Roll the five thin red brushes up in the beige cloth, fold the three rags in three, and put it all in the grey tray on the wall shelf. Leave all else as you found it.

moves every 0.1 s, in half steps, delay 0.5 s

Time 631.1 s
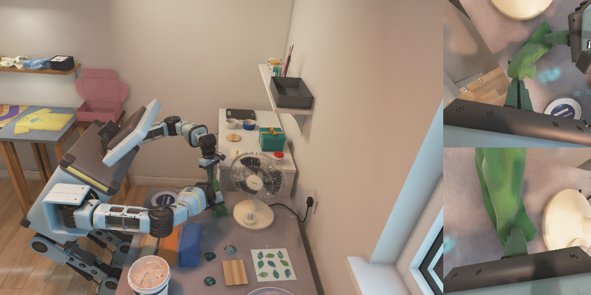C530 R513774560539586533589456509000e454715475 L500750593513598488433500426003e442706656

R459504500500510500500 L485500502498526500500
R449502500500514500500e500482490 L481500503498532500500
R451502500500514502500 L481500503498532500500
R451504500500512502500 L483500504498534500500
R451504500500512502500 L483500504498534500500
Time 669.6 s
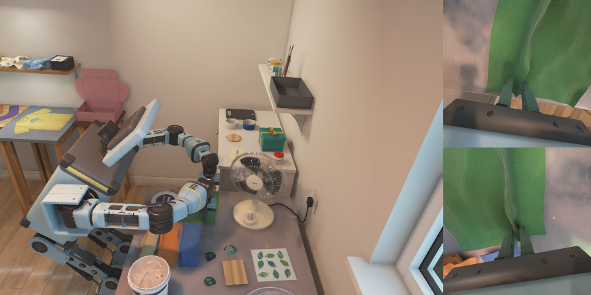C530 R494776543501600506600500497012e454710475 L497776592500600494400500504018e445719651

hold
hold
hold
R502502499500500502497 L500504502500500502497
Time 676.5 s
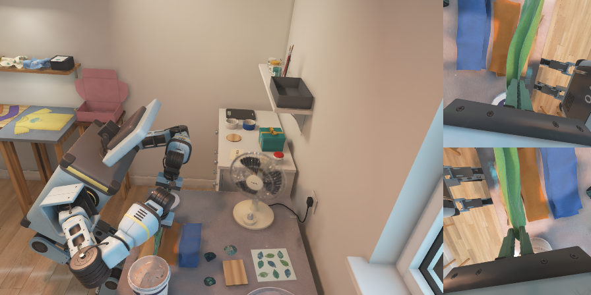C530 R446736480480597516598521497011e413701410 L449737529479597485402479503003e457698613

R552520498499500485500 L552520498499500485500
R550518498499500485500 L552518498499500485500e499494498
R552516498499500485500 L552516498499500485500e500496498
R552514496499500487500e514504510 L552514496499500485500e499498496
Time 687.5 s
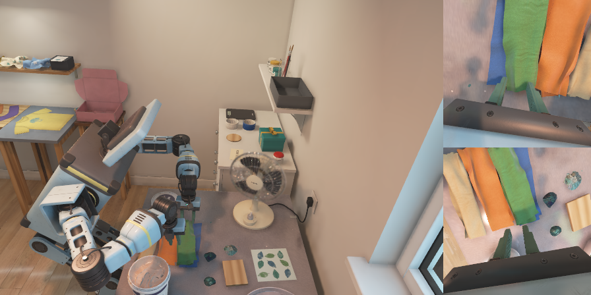C530 R467747478514598513599486497024e414704409 L475771531499599487400500504040e458713613

hold
L500504500500500500497
L500508500
L500506500500500500497
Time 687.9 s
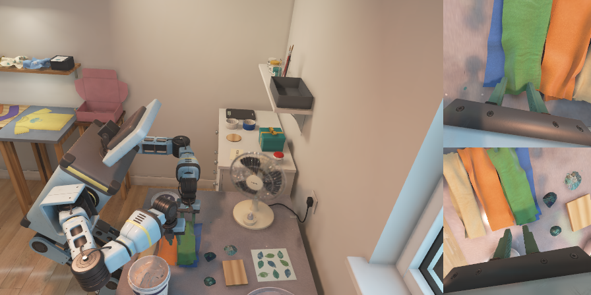C530 R467747478514598513599486497024e414704409 L475774531500599486400500503040e458715613

hold
L500500500500500500497
hold
L500500500500500500497
hold
L500500500500500500497
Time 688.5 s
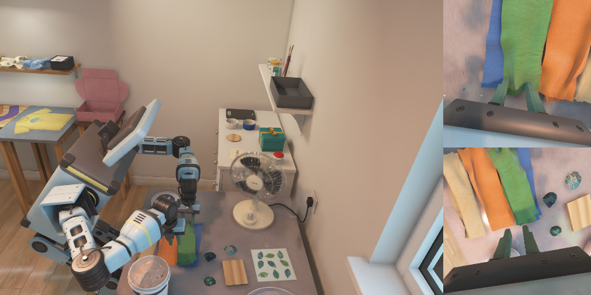C530 R467747478514598513599486497024e414704409 L475775531500599486400500503034e458715613

hold
L500500500500500500497
hold
L500500500500500500497
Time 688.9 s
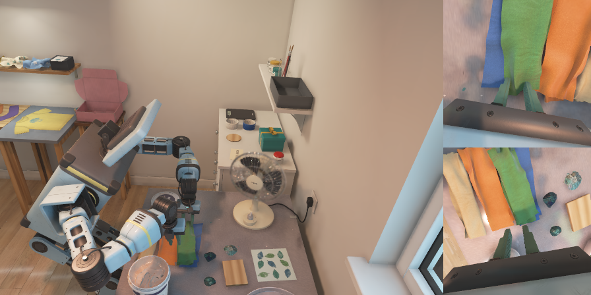C530 R467747478514598513599486497024e414704409 L475775531500599486400500504028e458715613

hold
L500500500500500500497
hold
L500500500500500500497
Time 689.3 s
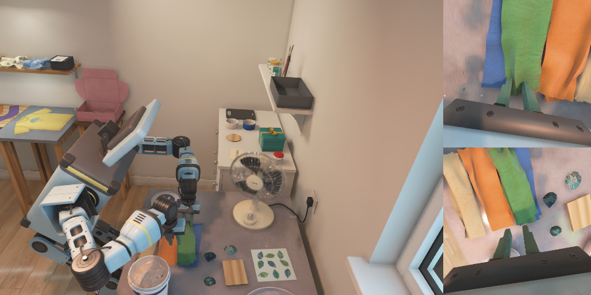C530 R467747478514598513599486497024e414704409 L475775531500599486400500504022e458715613

hold
L500500500500500500497
hold
L500500500500500500497
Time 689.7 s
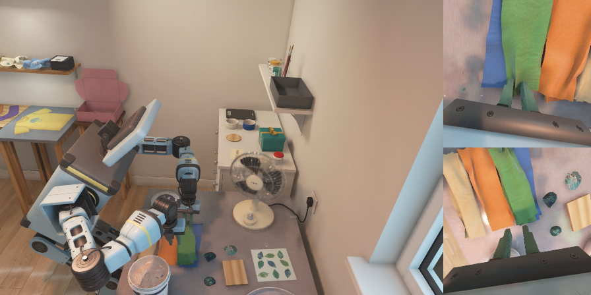C530 R467747478514598513599486497024e414704409 L475774531500599486400500504016e458715613

hold
L500500500500500500497
hold
hold
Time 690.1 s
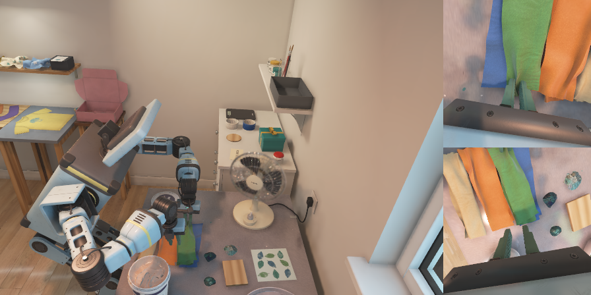C530 R467747478514598513599486497024e414704409 L475774531500599486400500504011e458715613

hold
hold
L500500500500500500507
hold
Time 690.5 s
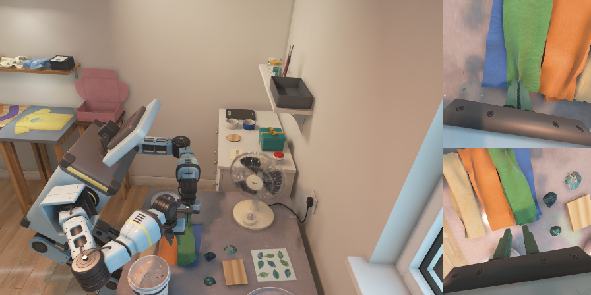C530 R467747478514598513599486497024e414704409 L475774531500599486400500504002e458715613

L500500500500500500540
L500502500500500500540
L502502500500500500528
hold
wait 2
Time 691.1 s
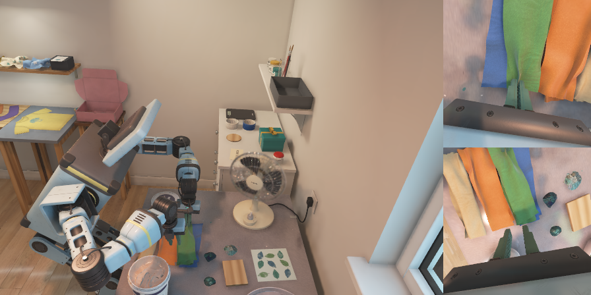C530 R467747478514598513599486497024e414704409 L475774531500599486400500504017e458715613

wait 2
L502500499
L506500499
L508500500
L510502500
L511502499e501494496
L513502499
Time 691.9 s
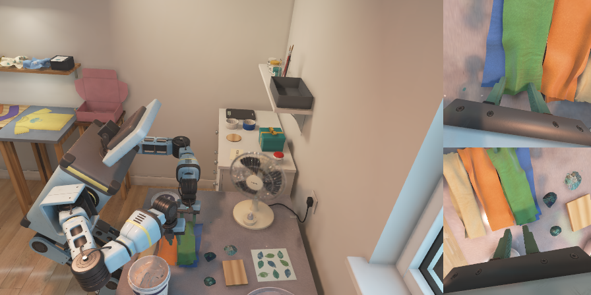C530 R467747478514598513599486497024e414704409 L476775531500599486400500504045e458715613

L515500499
L516500500
L515500499
L515500499
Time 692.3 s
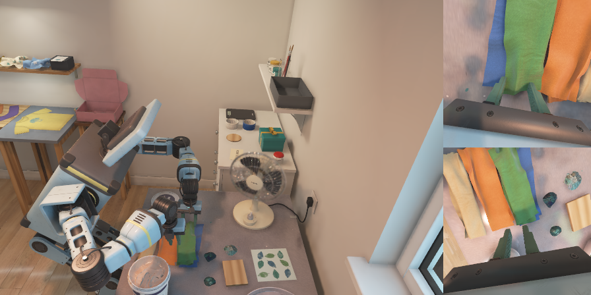C530 R467747478514598513599486497024e414704409 L477775531499599486400500504045e458715612

L515502499
L515502499
L515502499
L515500499
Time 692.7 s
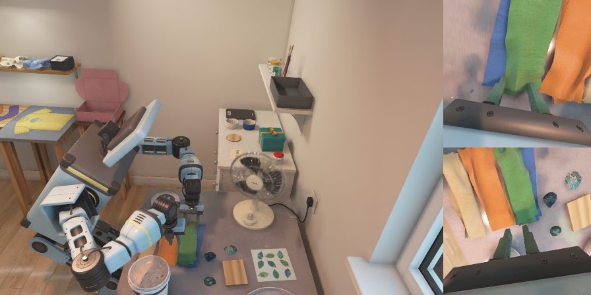C530 R467747478514598513599486497024e414704409 L481775531499599486400500504045e458715611

L515500499
L513496499
L509490498
L506486499
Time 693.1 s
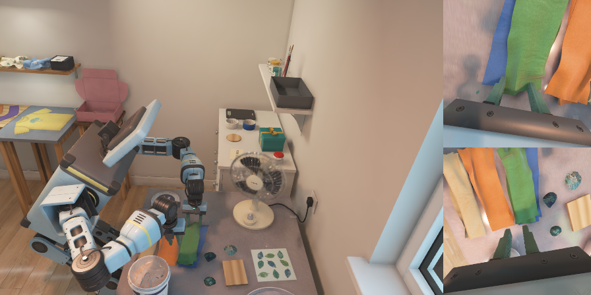C530 R467747478514598513599486497024e414704409 L484775531499599486400500504045e458715610

L506488501
L506492501
hold
hold
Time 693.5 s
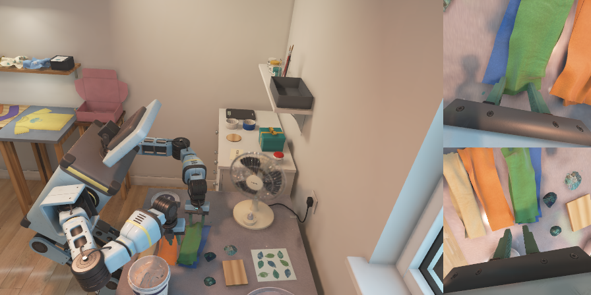C530 R467747478514598513599486497024e414704409 L486774530499599486400500504045e459715609

hold
L500494498500500500540
L500490498500500500540
L500488498500500500540
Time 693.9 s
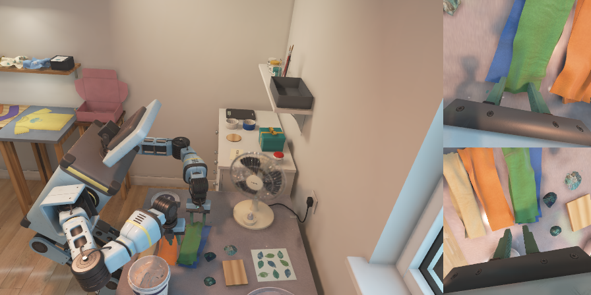C530 R467747478514598513599486497024e414704409 L488772530499599486400500503045e459714609

L500490498500500500534
L501498496
L501506496
L500510498
L500510498
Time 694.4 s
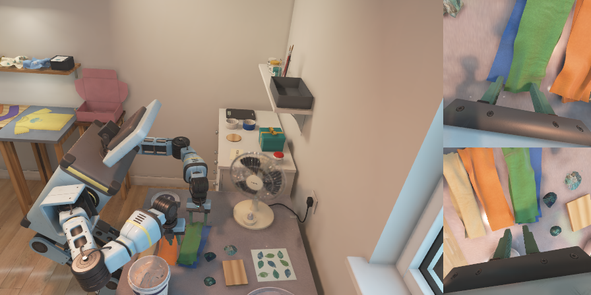C530 R467747478514598513599486497024e414704409 L488771530500599486400500504071e459713608

L500512498
L500514498
L500516498
L500516500
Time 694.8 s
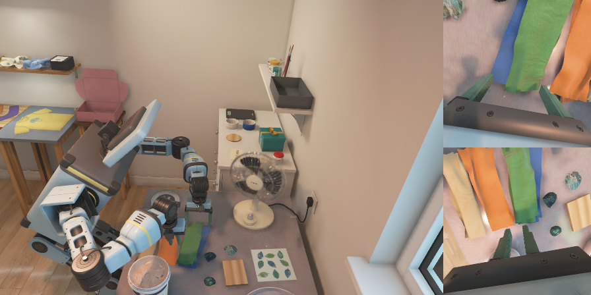C530 R467747478514598513599486497024e414704409 L488771530499599486400500504097e459714608

L500514500
L500510500
L498508500
L498506500
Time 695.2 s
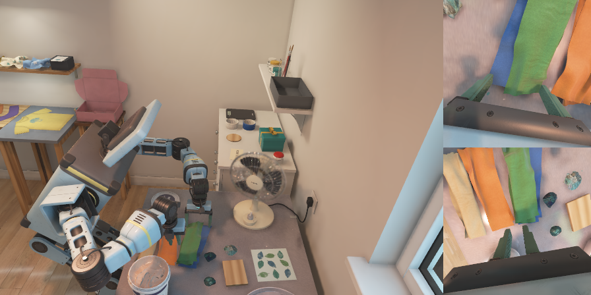C530 R467747478514598513599486497024e414704409 L488773529500599486400500504097e459715607

L500508500
hold
hold
L492506500500500502494
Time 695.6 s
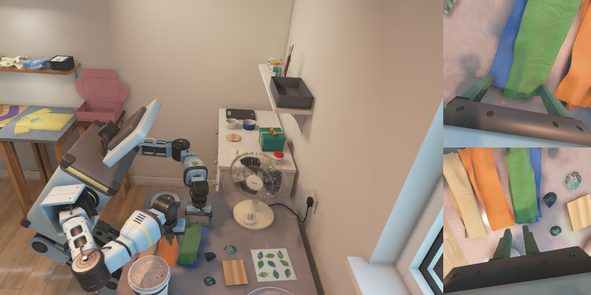C530 R467747478514598513599486497024e414704409 L488776529500599486400500503097e459716607

L485506501
L483506502500500500494
L481506502
L483506502500500502494
L487506501
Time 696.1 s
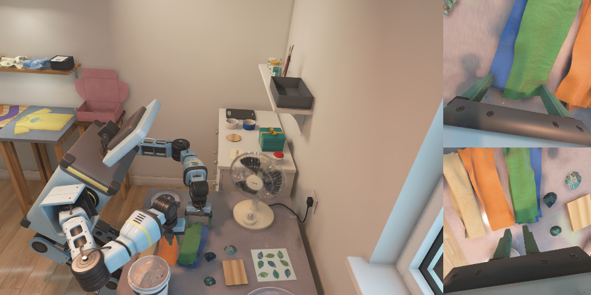C530 R467747478514598513599486497024e414704409 L488776529500599486400500503096e459716607

L492506500500500500494
hold
L498506501500500502496
hold
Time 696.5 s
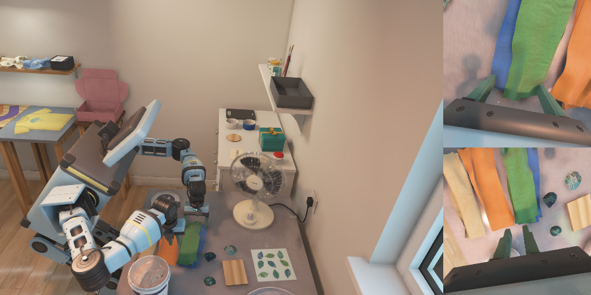C530 R467747478514598513599486497024e414704409 L484776529500599486400500504080e458716609

hold
hold
L500492502
L500478502
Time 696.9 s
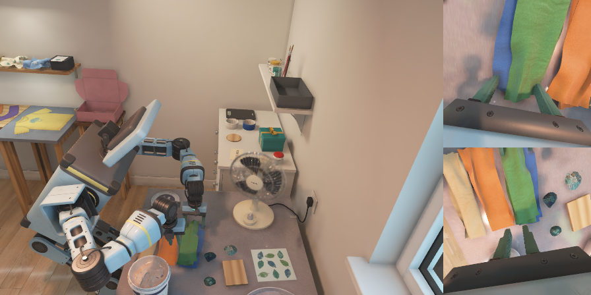C530 R467747478514598513599486497024e414704409 L483776529500599486400500504070e458716609

L500466500
L496464499
L492462500
L489464501
L484466504
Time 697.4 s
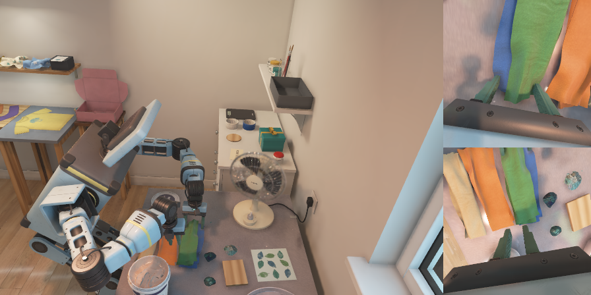C530 R467747478514598513599486497024e414704409 L483775529499599486400500504070e458715610

L478468505
L472470503
L470476503
L479486501
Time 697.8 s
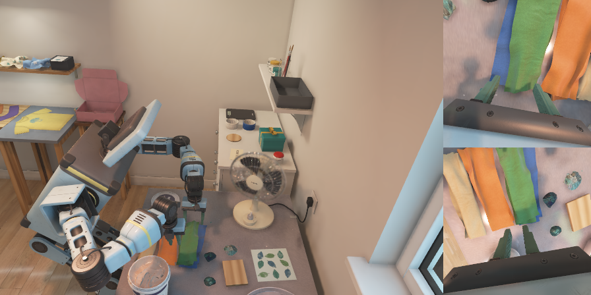C530 R467747478514598513599486497024e414704409 L482767529499599486400500504070e458711610

L492496500
hold
hold
R488526499496500507514 L481512502504500499463e499490496
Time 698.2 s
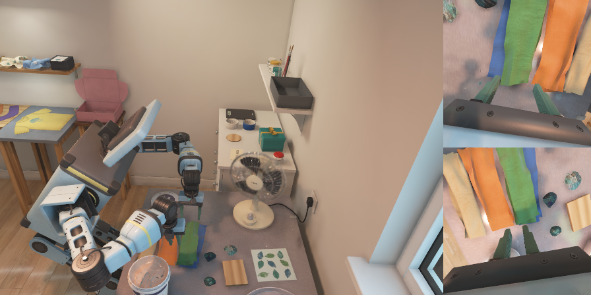C530 R467747478514598513599486497024e414704409 L477760530499599486400500504070e458708613

R477554501493500513500 L462522505508500500500e499492494
R473564500492502515500 L457526506510500500500e501504496
R476560498492502515500 L462528505510500500500e501510494
R480556499495500511500 L468528503506500501500e501512496
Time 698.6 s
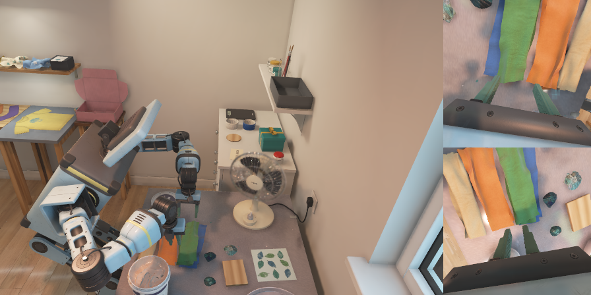C530 R467747478514598513599486497024e414704409 L475759530499599486400500504070e458707613

R484552500498500508500 L473530502501500504500e500514498
R485550501501500506500 L479532501500500508500
R489542501501500506500 L485530501500500508500
R494526501 L492520500
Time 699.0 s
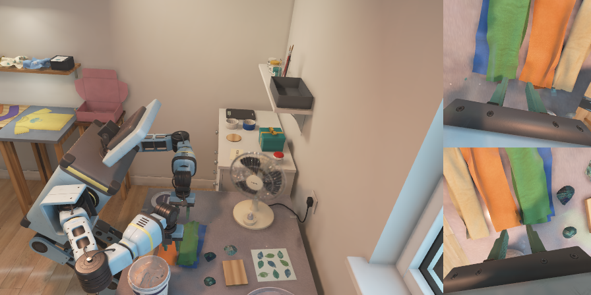C530 R462759478504600508600496496038e416707410 L467765531499600492400500503033e458707612

R498510500500500502500
hold
hold
L513500491508510494500
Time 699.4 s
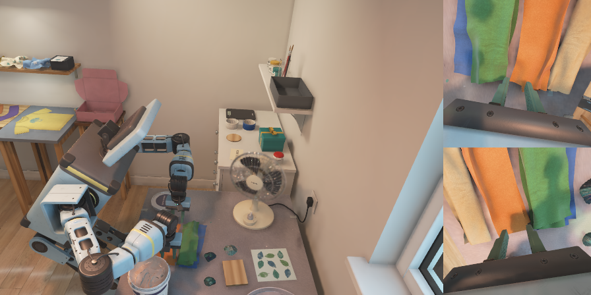C530 R459770478499600507600501496038e416711410 L462771531495600493400495503033e458711611

R502502499 L525502481514524487500
R501504496502500499500 L520502484511554490500
L508500494503584497500
R498504500502500500500 L502500500500598500500
R500504500502500500500 L500500502500602500500
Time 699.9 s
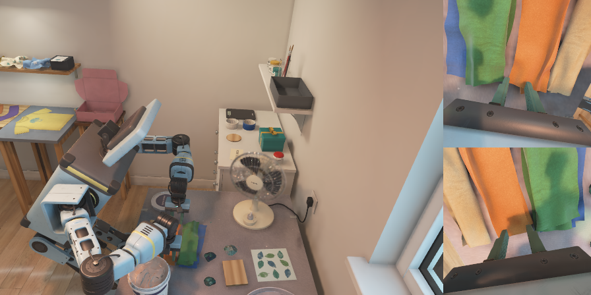C530 R459771478498600507600502496038e416711411 L462772531495600494400495504033e458711610

R500504498502500500500 L500500500500602500500
R500504498502500500500 L500500500500600500500
R500504498502500500500 L500500500500600500500e500496500
R500504498502500499500 L500500500500592500500
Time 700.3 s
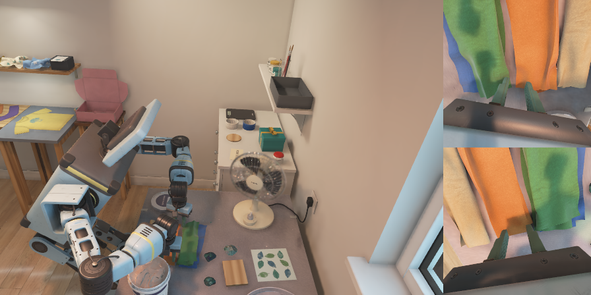C530 R459771477499600508600501496038e415712410 L465772529500600500413500549033e458711605

L500500500500558500500
L500500500
hold
L500500500500500500500
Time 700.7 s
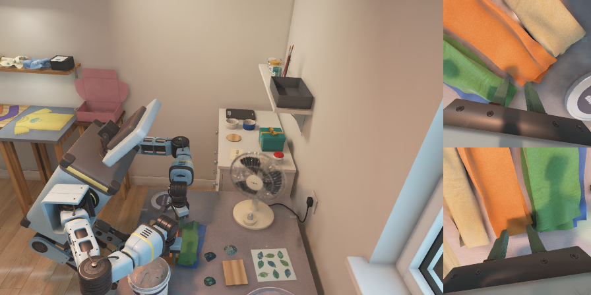C530 R459773477498600509600502496038e415712410 L466772529500600500469500595033e458711605

hold
hold
R500502500 L499506498
R500506500 L497514495
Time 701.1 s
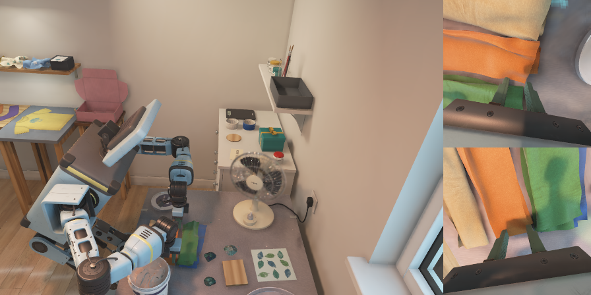C530 R459773477499599510600501497038e414713409 L466772529500600500503500600033e458711605

R500510500 L497518495
R500508500 L499516498
R500508500 L498512500
R500508500 L500510500
R500508500 L500508500
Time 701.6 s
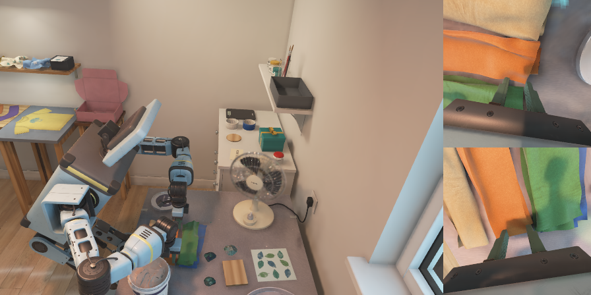C530 R459773477499599510600501496038e414713409 L465773528500600500503500600033e458712604

R500506500 L500506500
L500504500
hold
hold
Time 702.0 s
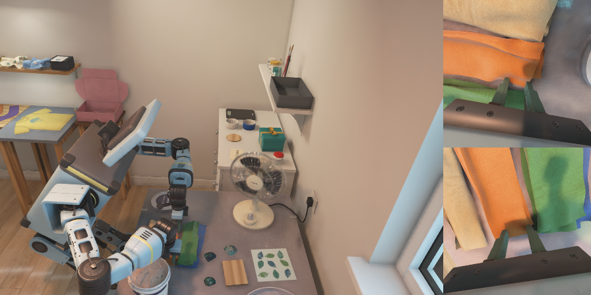C530 R459775477499599510600501496038e414714409 L465776528500600500503500600033e458713604

R500504500500500502497 L500504500500500500497
hold
R500504500500500500497 L500504500500500500497
hold
R498504500500500500497 L500504500500500500497
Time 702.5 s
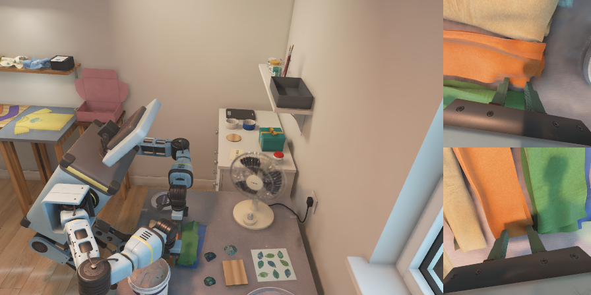C530 R459775477499599510600501496038e414714409 L465777528500600500503500600033e458714604

hold
R500504500500500500497 L500504502500500500497
hold
R500504500500500500497 L500504500502500500497
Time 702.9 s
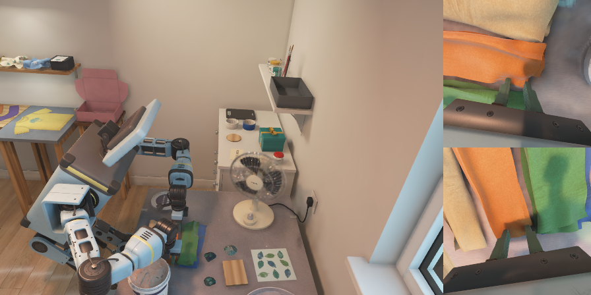C530 R459775477499599510600502496032e415714409 L465777528500600500503500600027e458714604

hold
R500504500500500500497 L502504500500500500497
hold
R500504500500500500497 L502504500500500500497
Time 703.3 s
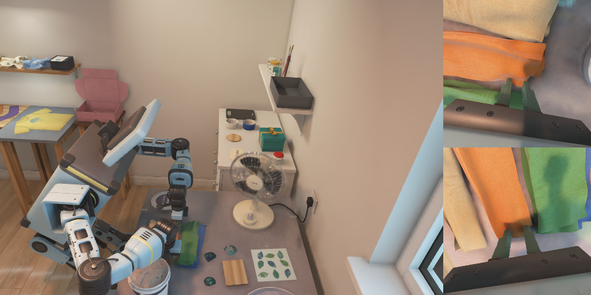C530 R459775477499599510600502496027e414714409 L465777528500600500503500600021e458714604

hold
R500506498500500500497 L500504500500500500497
hold
R502504499500500500497 L500504500500500500497
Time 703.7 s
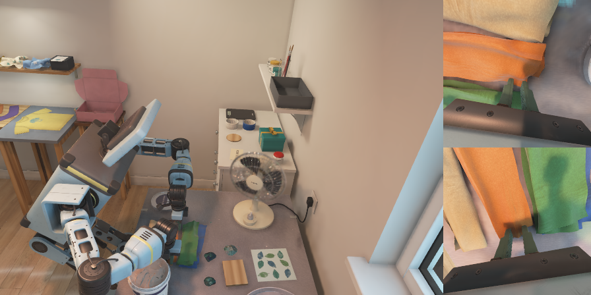C530 R459775477499599510600502497021e414714409 L465777528500600500503500600016e458714604

hold
R500506500500500500497 L500504500500500500497
hold
R500504500500500500497
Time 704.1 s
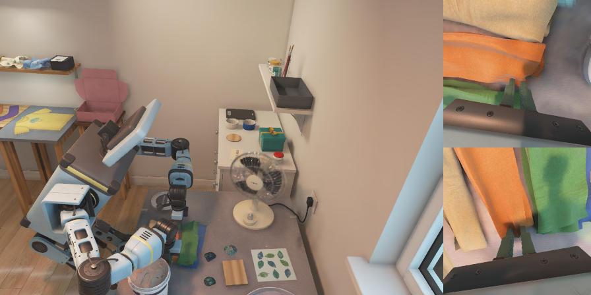C530 R459775477499599510600502497016e414714409 L465777528500600500503500600011e458714604

hold
R502506500500500500497
hold
hold
